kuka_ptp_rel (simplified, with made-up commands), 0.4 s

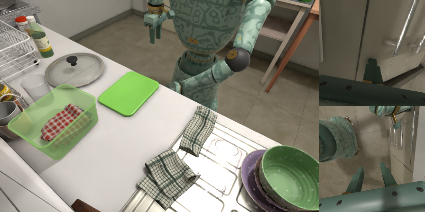R joints 109 31 -94 128 -121 104 -30, 389 -87 363, 0 0 -100, 100 7 0, 40. L joints 72 13 -118 67 11 -64 47, 622 90 67, 82 -2 -57, -57 2 -82, 0. Torso joints 195. Base. Camera 1052 389 810, -55 -37 -75, -58 82 2

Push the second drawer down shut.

R: PTP_REL {A1 0.13, A2 -0.02, A3 0.12, A4 0.22, A5 0.04, A6 0.12, A7 0.18}
L: PTP_REL {A1 1.95, A2 5.97, A3 0.70, A4 16.74, A5 7.73, A6 -10.25, A7 -0.63}
